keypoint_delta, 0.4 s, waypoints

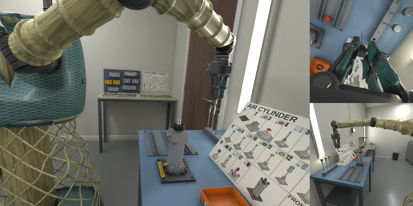R 301 91 666, 1 100 0, 95 -1 32, 17. Base. Camera 376, 1 22 97, 100 -6 0

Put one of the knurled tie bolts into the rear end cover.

R417429421515500488484501507 B500500500
